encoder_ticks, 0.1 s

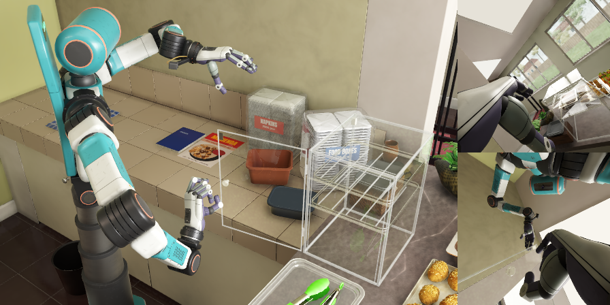R joints 35 83 -93 110 -130 -95 140, 346 -290 197, 90 39 19, -35 36 86, 22, tips 16 19 106, 16 77 105, 6 36 86, -8 31 78, -18 32 71. L joints 105 23 -76 123 38 -71 73, 476 -137 447, 50 -36 -79, -64 46 -62, 93, tips 15 9 122, 22 -103 119, 4 -105 123, -12 -105 120, -29 -102 98. Torso joints 383. Camera 30 -1411 983, 27 82 -50, 94 -33 -3
2447,2991,985,3297,573,970,3643,22,16,19,106,16,77,105,6,36,86,-8,31,78,-18,32,71,3239,2308,1186,3444,2482,1244,2883,93,15,9,122,22,-103,119,4,-105,123,-12,-105,120,-29,-102,98,383

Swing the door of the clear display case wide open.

2438,3017,981,3313,565,953,3643,23,16,20,105,16,77,105,6,36,87,-8,31,77,-18,33,71,3239,2308,1186,3443,2482,1244,2883,93,15,10,122,21,-103,119,4,-104,123,-12,-105,120,-28,-102,98,383
